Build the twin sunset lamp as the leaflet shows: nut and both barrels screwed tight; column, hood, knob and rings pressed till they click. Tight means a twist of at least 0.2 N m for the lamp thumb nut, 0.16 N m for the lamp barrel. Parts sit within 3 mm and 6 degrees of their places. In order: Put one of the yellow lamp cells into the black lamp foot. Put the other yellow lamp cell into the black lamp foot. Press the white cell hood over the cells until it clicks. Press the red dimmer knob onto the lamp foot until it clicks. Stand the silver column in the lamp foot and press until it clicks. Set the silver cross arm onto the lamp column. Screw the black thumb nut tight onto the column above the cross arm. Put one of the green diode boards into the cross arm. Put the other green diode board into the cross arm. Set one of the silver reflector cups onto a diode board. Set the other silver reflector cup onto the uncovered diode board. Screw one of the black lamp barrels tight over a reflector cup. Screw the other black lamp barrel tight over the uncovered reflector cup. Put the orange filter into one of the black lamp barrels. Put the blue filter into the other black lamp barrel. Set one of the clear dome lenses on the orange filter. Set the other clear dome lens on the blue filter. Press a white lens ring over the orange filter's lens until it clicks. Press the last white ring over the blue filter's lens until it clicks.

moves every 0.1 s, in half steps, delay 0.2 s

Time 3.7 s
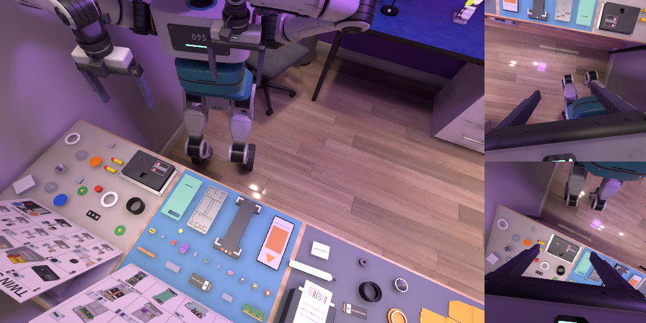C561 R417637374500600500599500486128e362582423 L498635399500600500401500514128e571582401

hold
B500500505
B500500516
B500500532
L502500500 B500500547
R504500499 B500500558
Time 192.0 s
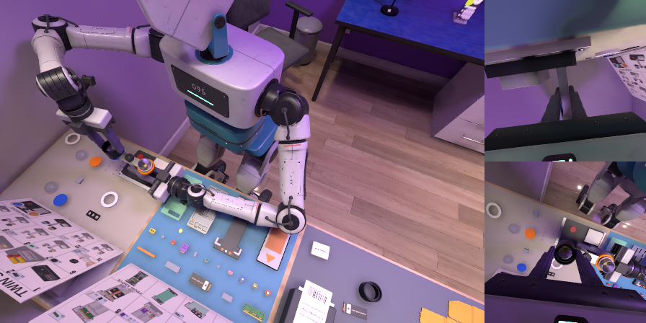C561 R398666352501600500597499476053e361611417 L407686348410508544456500410019e540676300

R498502499502594501500
R498502499502612501500e502488501
R498502499500616500500
R498502499500616500500
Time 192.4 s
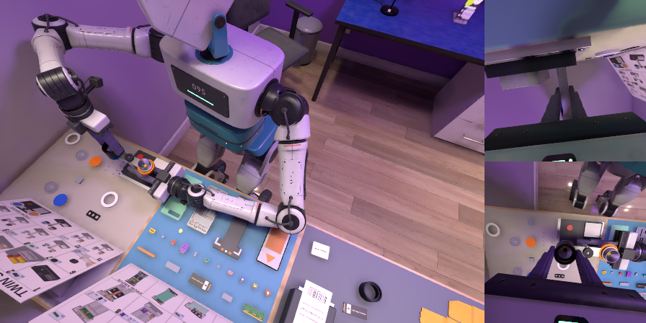C561 R398666352501600500576499434053e361610417 L407686348410508544456500410019e540675300

R498502499502618501500e504482502
R498502499502618501500
R497502501500616500500
R497502501500616500500
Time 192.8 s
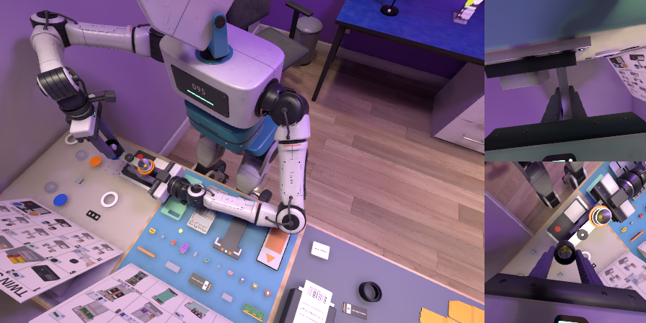C561 R398666352500600499497499400053e362607418 L407686348410508544456500410019e540676300

R497502501502618501500e504482502
R497502501502618501500
R497502501500616500500
R499502502500616500500
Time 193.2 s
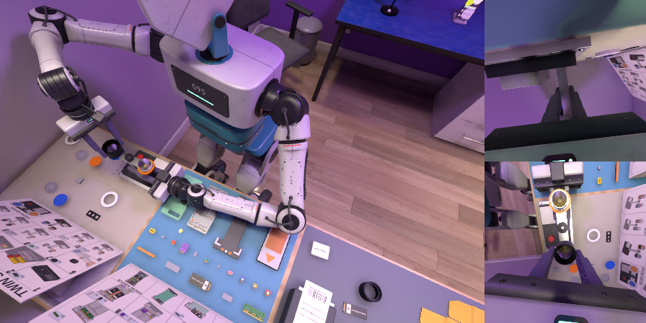C561 R398666352499600499414499448053e362604418 L407686348410508544456500410019e540675301

R499502502500616500500e505482503
R499502502501616498500
R499502502501618498500
R499502502501618498500e508480502
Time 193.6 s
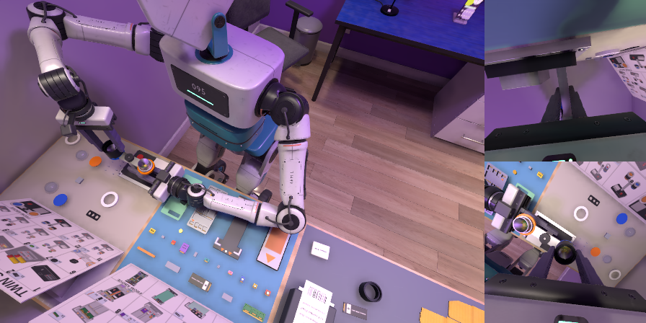C561 R397666352499600500402499522053e363601419 L407686348410508544456500410019e540675301

R499502502501616498500
R500502500500616500500
R500502500500616500500
R500502500501618498500
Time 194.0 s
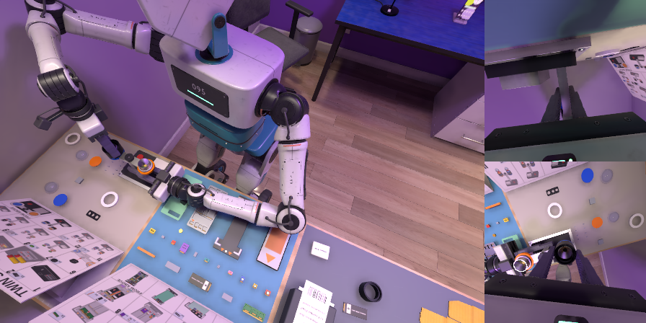C561 R397666352500600500455500590053e364597419 L407686348410508544456500410019e540676300

R500502500501618498500e507482504
R500502500500616500500
R500502500500608500500
R500502500500568500500
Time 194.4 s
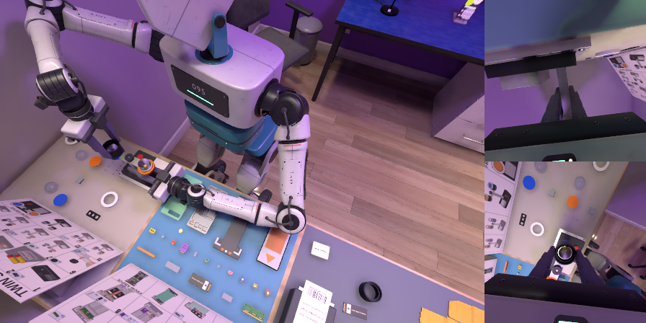C561 R397666352500600500541500591053e366594420 L407686348410508544456500410019e540676300

R500502500500524500500
hold
hold
R500502500500500500510
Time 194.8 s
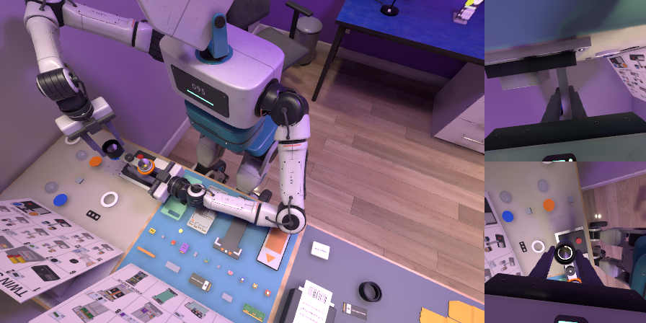C561 R397666352500600500574500567053e366593420 L407686348410508544456500410019e540676300

R500502500500500500508
hold
hold
R499500497500492500500
R499500497500450500500
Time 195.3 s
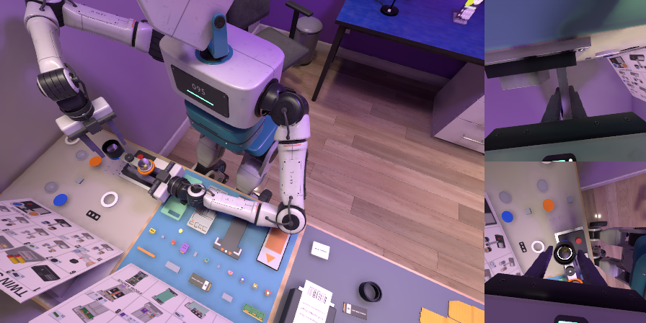C561 R398667352500600500575500567063e366593420 L407686348410508544456500410019e540676300

R498500499500406500500e496510498
R498500499500388500500
R498500499500384500500
R500500500500382500500
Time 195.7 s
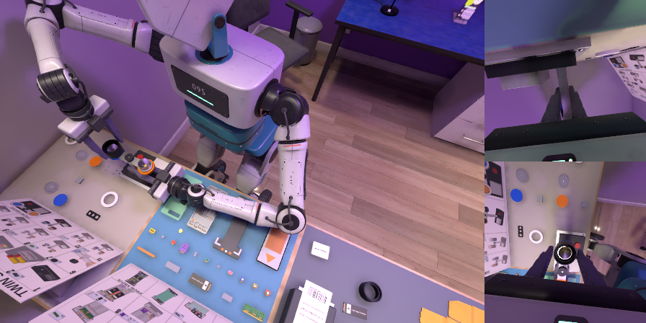C561 R397666352500600500525500597061e365595420 L407686348410508544456500410019e540676300

R500500500500382500500e495512497
R498502499500384500500
R498502499500384500500
R498500499500384500500
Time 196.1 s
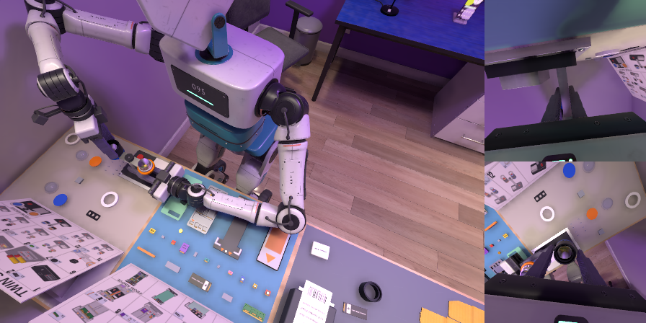C561 R397667352500600501433499574061e364599419 L407686348410508544456500410019e540676301

R500500500500382500500e496512498
R501502498500382500500
R499500497500384500500
R498500499500384500500e497510501
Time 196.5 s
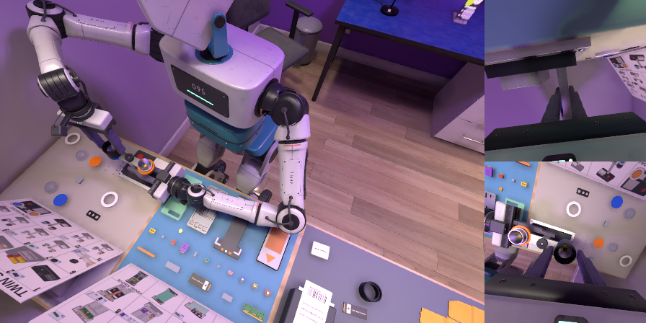C561 R397666352499600500400499505061e363602418 L407686348410508544456500410019e540676301

R500500500500384500500
R500502500501384498500
R500502500501382498500
R498500499500382500500e498508499
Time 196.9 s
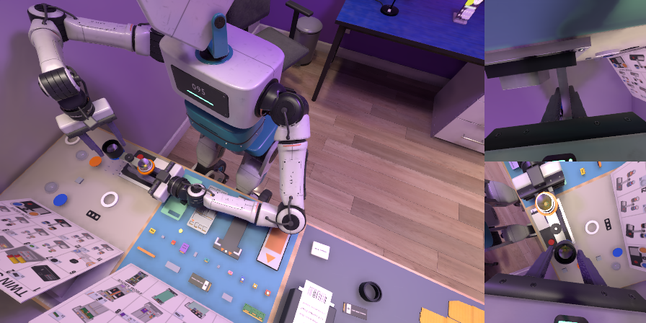C561 R397666352500600500432499426061e362605418 L407686348410508544456500410019e540676300

R499500497500384500500
R501502498500384500500
R500502500500382500500
R499500502500382500500e498510499
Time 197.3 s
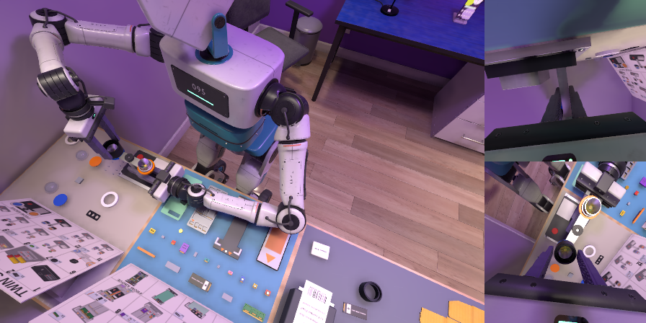C561 R398666352500600499515499401061e361608417 L407686348410508544456500410019e540675300

R500500500500384500500
R498500499500384500500
R498502499500384500500e500506496
R499502497500384500500
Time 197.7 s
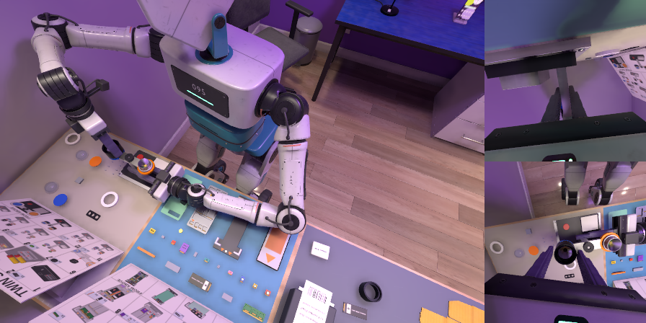C561 R397666352501600500586499449061e361611417 L407686348410508544456500410019e540675300

R501500498499390502482
R500500500499432502500
R500500500500476500500
hold
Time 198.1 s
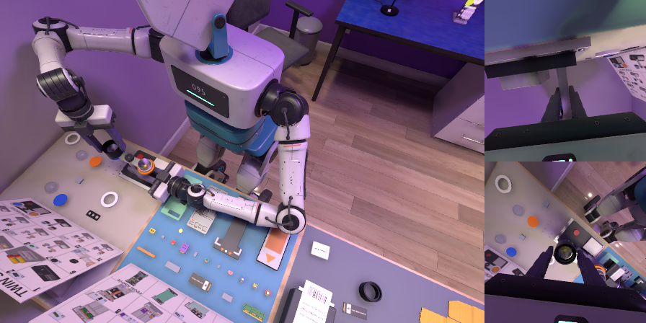C561 R398666352500600499598500519055e361613416 L407686348410508544456500410019e540675300

R500502500500508500500
R500502500500550500500
R498502499501594498500e502490501
R498502499501614498500
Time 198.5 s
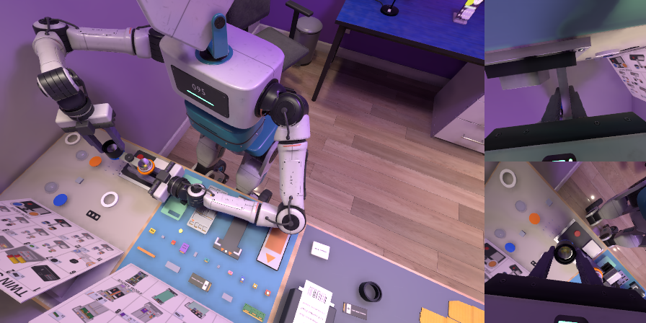C561 R398666352500600499600500506053e361613416 L407686348410508544456500410019e540676300

R500502500500618500500
R500502500500618500500e503486504
R498502499500616500500
R498502499501616498500
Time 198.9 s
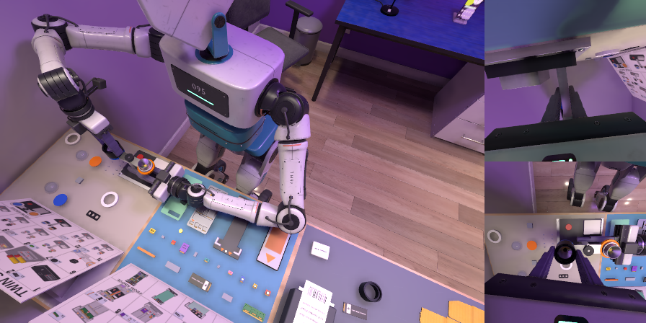C561 R398666352500600499568500427053e361610417 L407686348410508544456500410019e540676301

R498502499500618500500e503486504
R498502499500618500500
R498502499500616500500
R498502499500616500500
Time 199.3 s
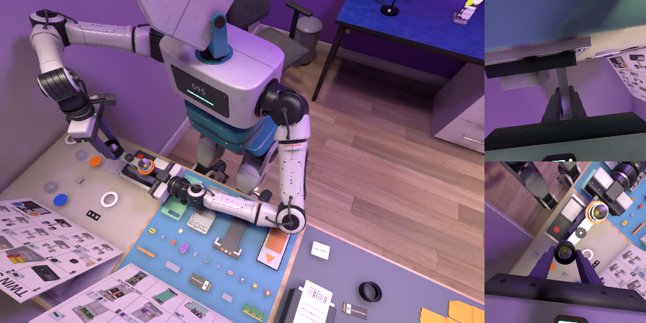C561 R398666352500600500486500401053e362607417 L407686348410508544456500410019e540676300

R498502499500618500500e503486504
R498502499500618500500
R499502502500616500500e504482505
R499502502500616500500
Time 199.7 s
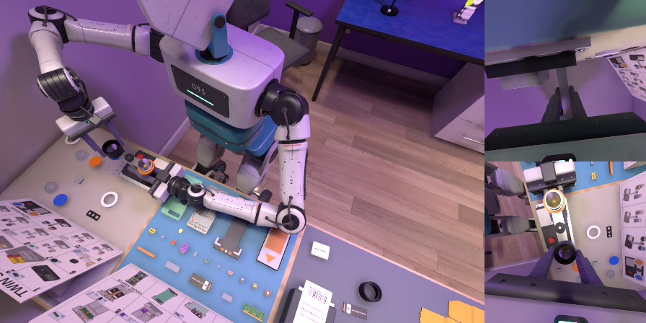C561 R397667352500600500410500457053e362605418 L407686348410508544456500410019e540676300

R500502500500618500500
R498502499500618500500
R500502500500616500500e505484503
R500502500500616500500
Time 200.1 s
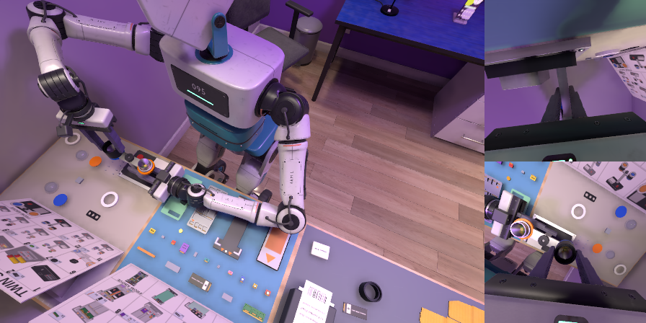C561 R397667352500600500410500543053e363602418 L407686348410508544456500410019e540675301

R500502500500618500500
R500502500500618500500e507482504
R500502500500616500500
R500502500500616500500
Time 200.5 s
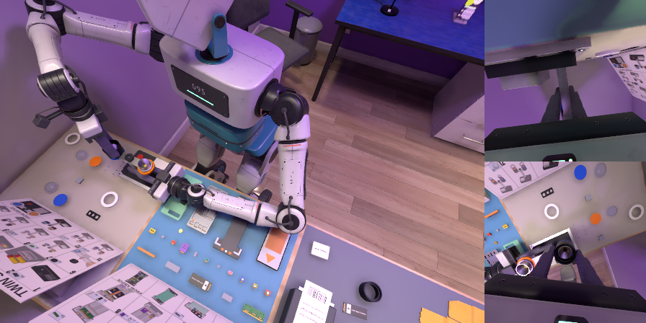C561 R397667352500600500466500594053e364598419 L407686348410508544456500410019e540676300

R500502500500618500500
R500502500500618500500e508478502
R500502500500608500500
R500502500500568500500
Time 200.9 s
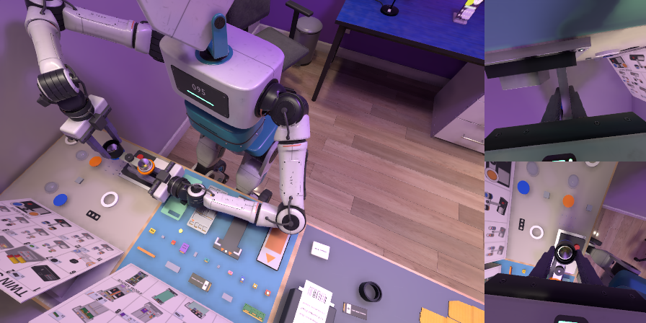C561 R397667352500600500560500580053e366594420 L407686348410508544456500410019e540676300

hold
hold
hold
R498502499500500500510
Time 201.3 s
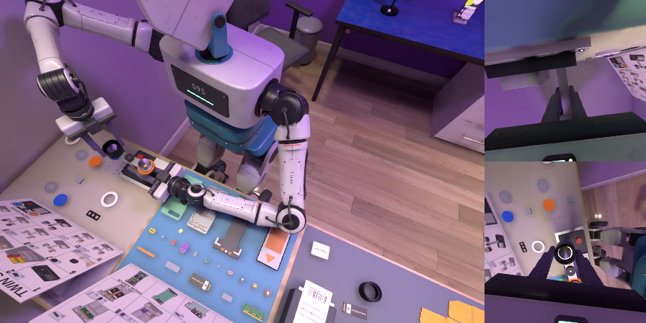C561 R397667352500600500575500567053e366593420 L407686348410508544456500410019e540676301

R498502499500500500508
hold
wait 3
R500500500500474500500
R500500500500426500500
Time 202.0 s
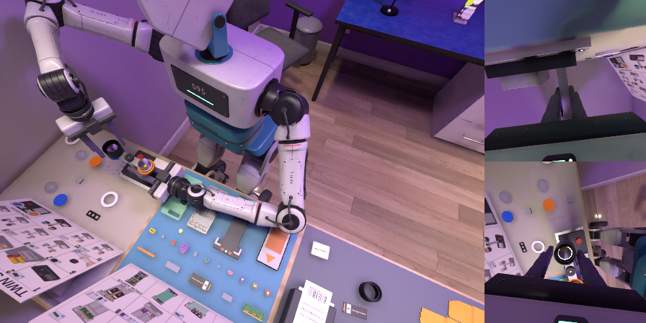C561 R397667352500600500575500567061e366593420 L407686348410508544456500410019e540676301

R500500500500394500500
R498500499500384500500e495514497
R498500499500384500500
R498500499500384500500
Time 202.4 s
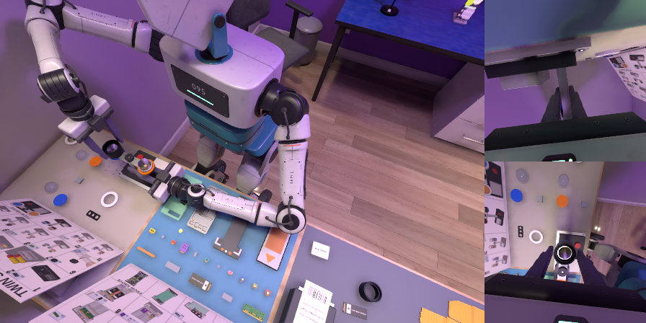C561 R397667352500600500514500599061e365596420 L407686348410508544456500410019e540676301

R500502500500382500500
R500502500500382500500e497512496
R499502497500384500500
R499500497500384500500
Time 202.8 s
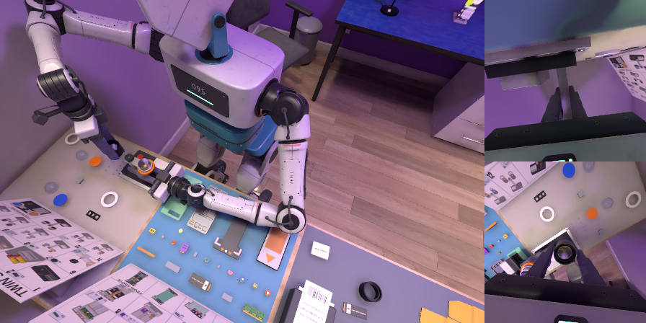C561 R397667352500600500441500581061e364600419 L407686348410508544456500410019e540676300

R498500499500384500500
R500500500500384500500e496512500
R500502500500382500500
R498500499500382500500
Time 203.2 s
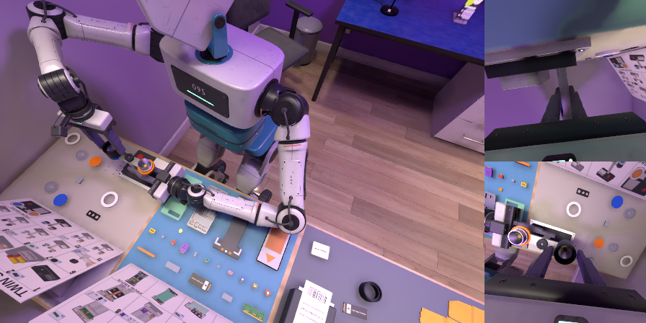C561 R397667352500600500400500495061e363603418 L407686348410508544456500410019e540676300

R498500499500384500500e497510501
R500500500500384500500
R500502500500382500500
R500502500500382500500e497514496
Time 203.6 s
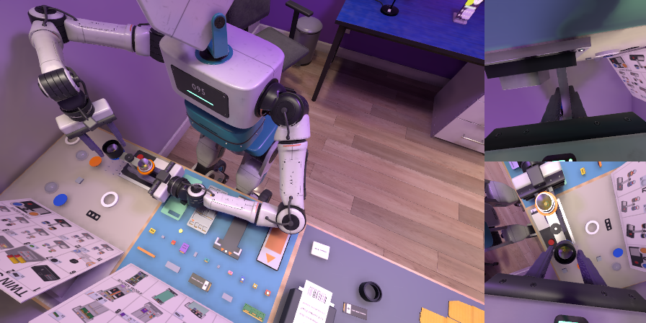C561 R397667352499600499432499426061e362606418 L407686348410508544456500410019e540676300

R501502498500384500500
R501500498500384500500e499506497
R498500499502384501500
R498500499502384501500
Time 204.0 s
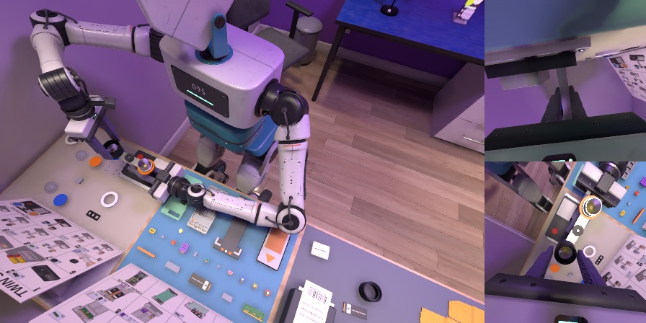C561 R398667352500600499525499403061e361609418 L407686348410508544456500410019e540675300

R500502500500382500500
R500502500500382500500e498508499
R498500499500384500500
R499500497500384500500
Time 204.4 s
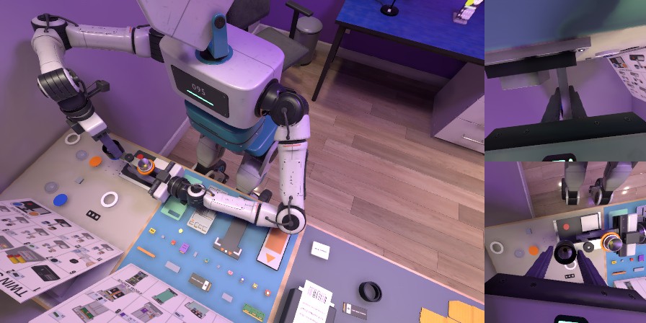C561 R397667352500600499586499449061e361611417 L407686348410508544456500410019e540676300

R500502500500410500482
R500500500500456500500
hold
hold
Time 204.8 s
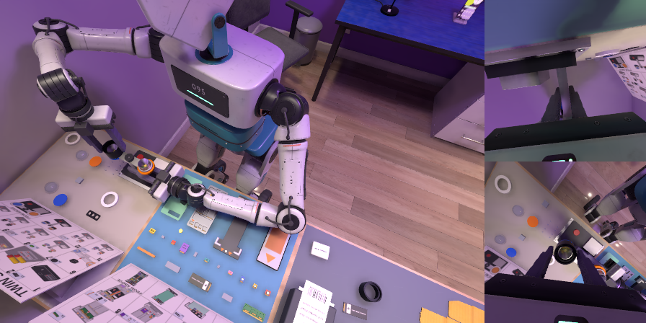C561 R398667352501600500598499519061e360613416 L407686348410508544456500410019e540676300

hold
hold
R498502499500524500500
R498502499500566500500e503486504
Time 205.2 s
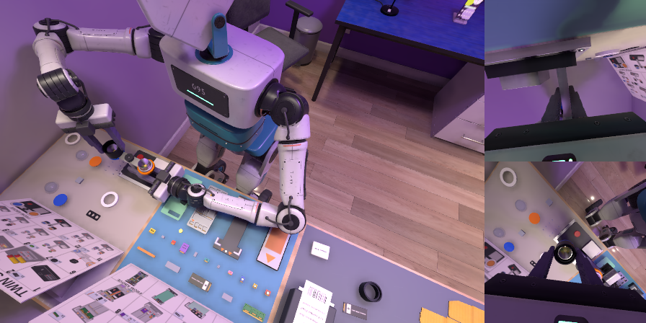C561 R398667352501600500598499521053e361613416 L407686348410508544456500410019e540676300

R498502499500594500500
R498502499500604500500
R498502499500604500500
R498502499500604500500
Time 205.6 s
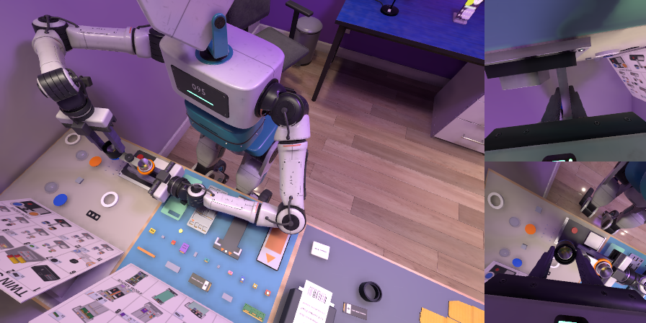C561 R398667352501600499595499469053e361611417 L407686348410508544456500410019e540675300

R498502499500604500500e504484502
R498502499500604500500
R498502499500604500500
R498502499500604500500
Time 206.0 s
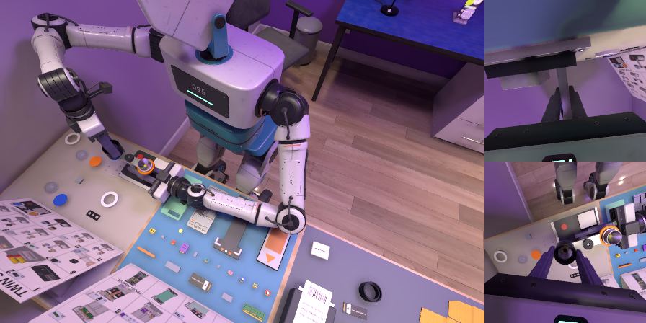C561 R398667352500600499545499411053e361609418 L407686348410508544456500410019e540675300

R498502499500604500500
R498502499500604500500e503486504
R497502501500606500500
R497502501500606500500
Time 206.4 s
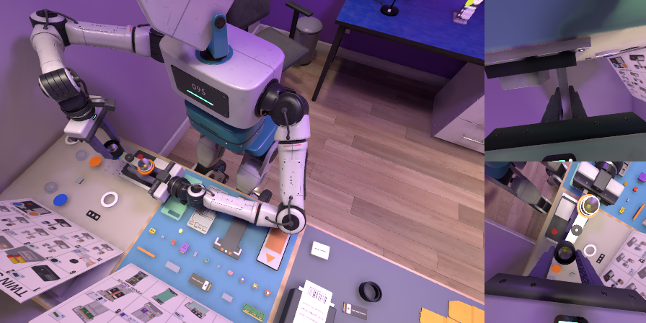C561 R398667352499600499459499409053e362607418 L407686348410508544456500410019e540675300

R497502501500606500500e504486502
R497504501500610500500
R497508501500614500500
R499510502500616500500
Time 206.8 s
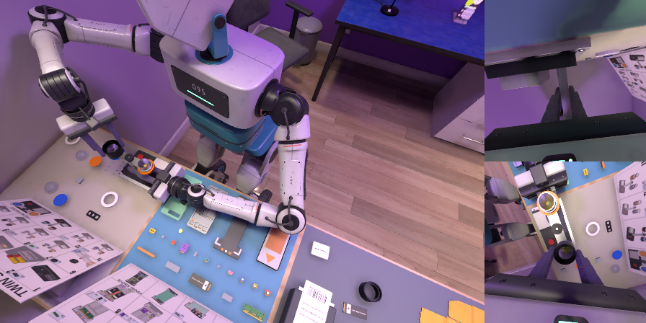C561 R397667352499600500406499467053e362604418 L407686348410508544456500410019e540676300

R499510502500606500500e504488502
R499512502500586500500e504488502
R499512502500572500500e504492502
R499512502501568498500
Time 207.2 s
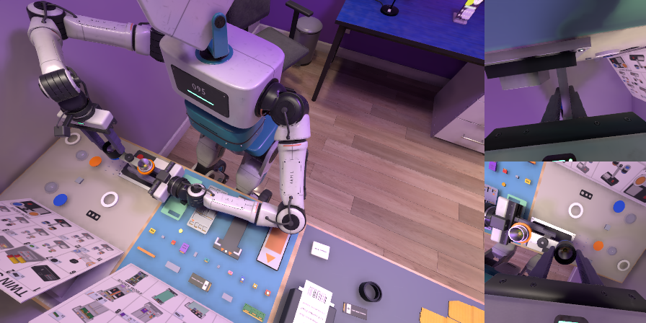C561 R397667352499600500407499536053e363601418 L407686348410508544456500410019e540675301

R499512502501570498500
R500512500501570498500
R500512500501554498500
R500512500501526498500
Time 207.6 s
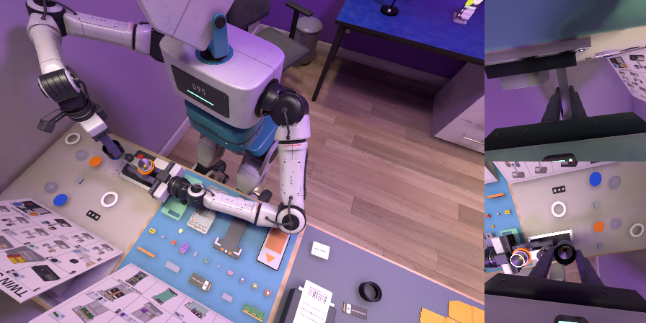C561 R397667352500600500442500582053e364600419 L407686348410508544456500410019e540676300

hold
hold
R500510500502510501500
R500510500502516501500
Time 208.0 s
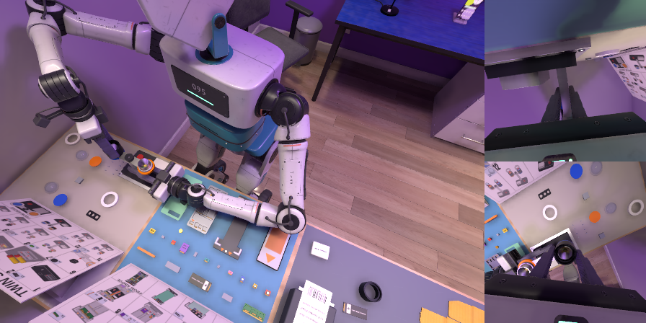C561 R397667352500600500452500587053e364600419 L407686348410508544456500410019e540676300

R500510500501512498500
R500510500501506498500
hold
hold
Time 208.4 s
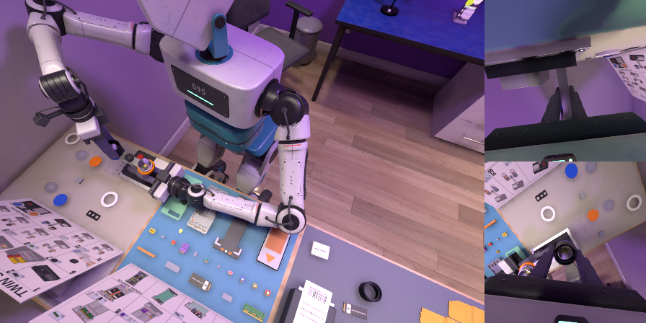C561 R397667352500600500458499591053e364599419 L407686348410508544456500410019e540676300

R498500499500500500500
hold
hold
hold
R498500499500500500510
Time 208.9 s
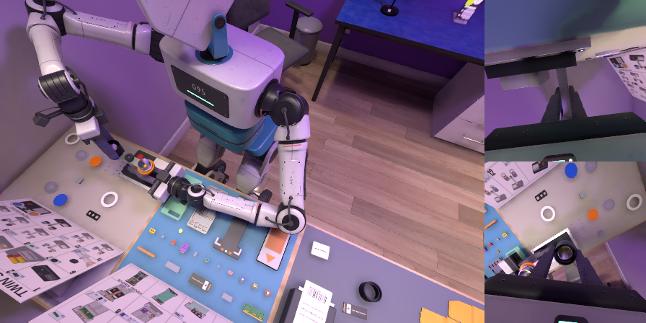C561 R397667352500600500458499591053e364599419 L407686348410508544456500410019e540675300

R498502499500500500509
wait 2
R500500500
hold
L500510500499500497520
hold
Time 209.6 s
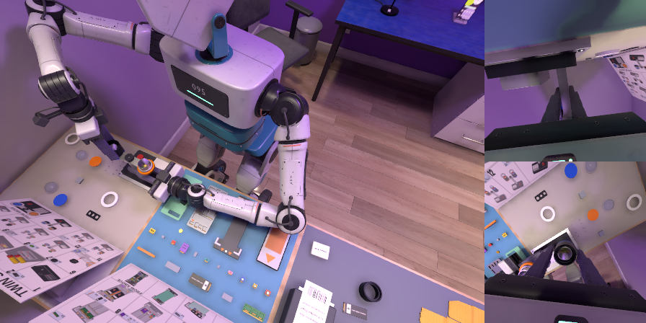C561 R397667352500600500458499591062e364599419 L407686348410508544456500410019e540676300

hold
hold
hold
hold
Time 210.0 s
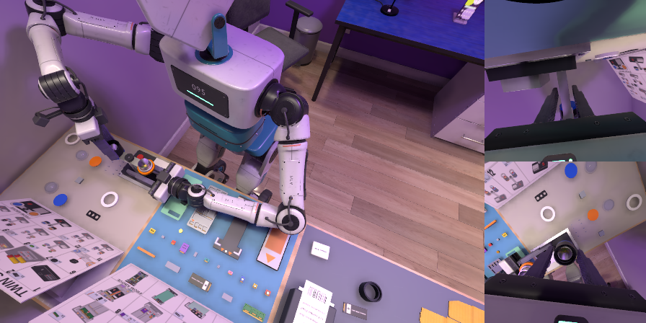C561 R397668352500600500458499591062e364599419 L407688347410509543456500410039e540675300

hold
L500500500
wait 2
R500480500500502500500 L522498489
R498460499499498502497 L546496476
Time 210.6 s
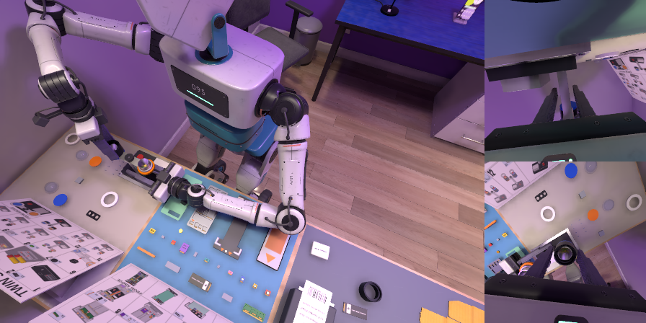C561 R397667352500600501458499591062e364599419 L407687347411509544456500410039e540675300

R487450491494480512500 L567494465
R471452483485458524500 L582490459
R457474474480446530500 L589488454
R450496465476442530485 L591486450500500500508
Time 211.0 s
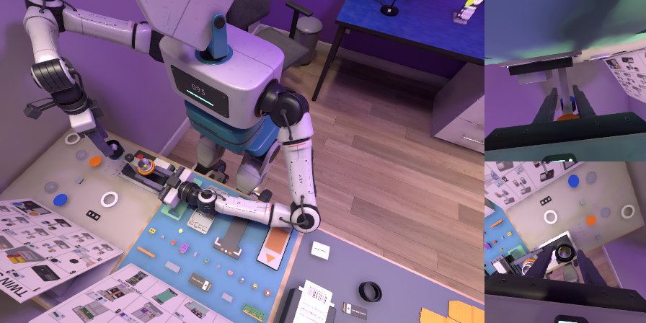C561 R393657349489599491440500580059e365596420 L423686339410510543457500410039e555674302

R446516461471442526500 L589486445499500497500
R443524457468442524496e485546569 L587486441498498495514
R444528456465440520500e487558581 L583484439495496488500
R450532456463440515500e494568587 L584484437491494482507
